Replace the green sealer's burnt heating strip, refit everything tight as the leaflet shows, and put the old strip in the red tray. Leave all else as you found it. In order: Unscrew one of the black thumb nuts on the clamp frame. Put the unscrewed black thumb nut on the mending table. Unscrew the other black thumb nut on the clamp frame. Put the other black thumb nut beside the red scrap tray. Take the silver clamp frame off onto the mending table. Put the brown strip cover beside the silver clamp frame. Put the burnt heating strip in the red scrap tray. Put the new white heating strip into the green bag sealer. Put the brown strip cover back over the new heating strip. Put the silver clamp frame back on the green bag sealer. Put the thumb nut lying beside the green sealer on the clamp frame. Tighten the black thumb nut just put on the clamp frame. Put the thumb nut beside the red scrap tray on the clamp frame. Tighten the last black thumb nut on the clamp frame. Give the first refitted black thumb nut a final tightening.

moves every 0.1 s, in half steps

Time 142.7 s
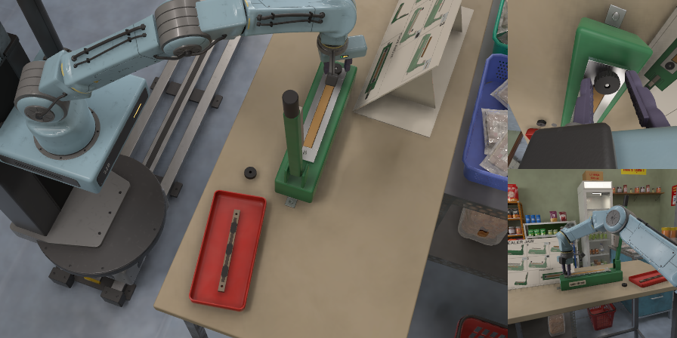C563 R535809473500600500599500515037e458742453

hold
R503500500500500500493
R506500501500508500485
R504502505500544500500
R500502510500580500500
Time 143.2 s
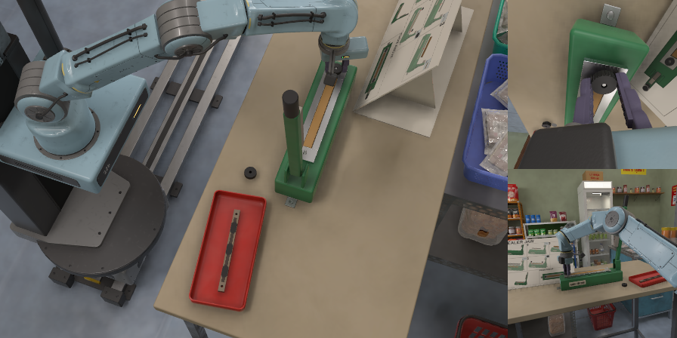C563 R536809473500600500600500501027e458742454

R501502512500600500500
R504502512500606500500
R507502509500606500495
R509502508500606500500
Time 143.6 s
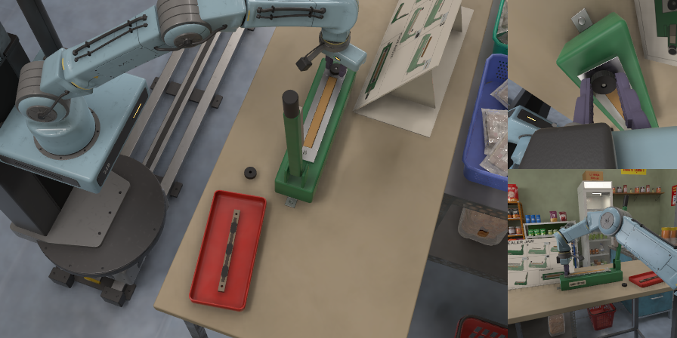C563 R536809476500600500579500438026e458742459

R511502507501608502500
R512502503501610502500
R513502500501610502500
R513502497501610502500
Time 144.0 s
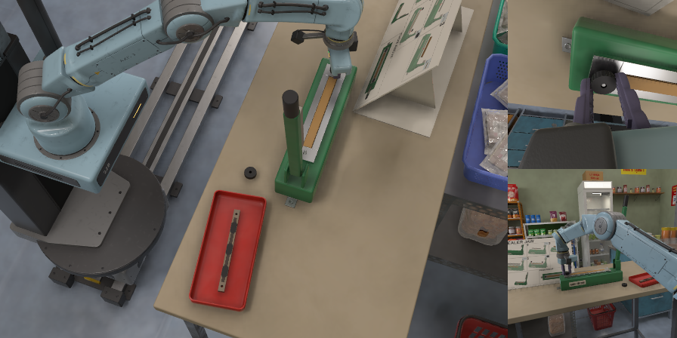C563 R539809477500600500497500400026e459745465

R513502495501612502500
R512502493500610500500
R510502490500610500500
R507502487500610500500
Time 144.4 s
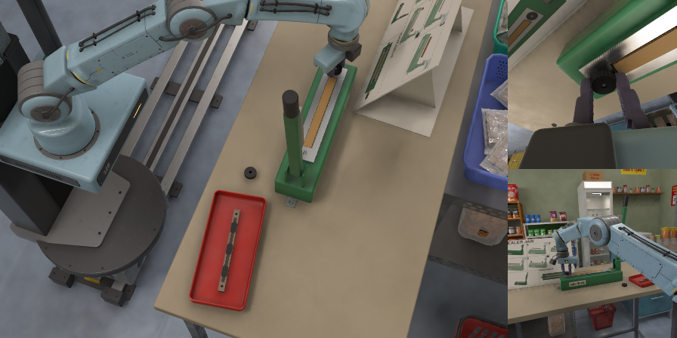C563 R541809476500600500430500428026e460749469

R505502486500608500500
R503502485500608500500
R500502484501608502500
R496502485501606502500
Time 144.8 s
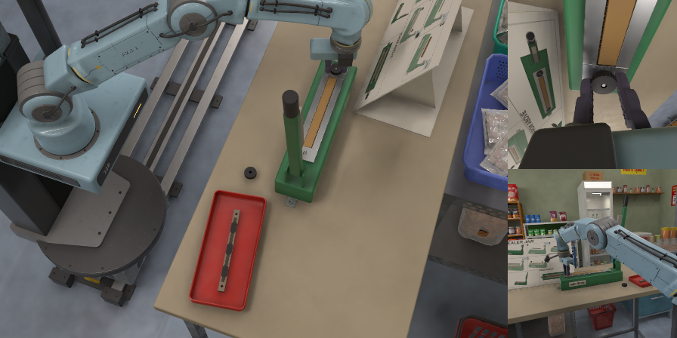C563 R542809474500600500401500513026e461750471

R493502485500606500500e495492507
R492502486500606500500e493490508
R493502488500588500500
R497502490500546500500
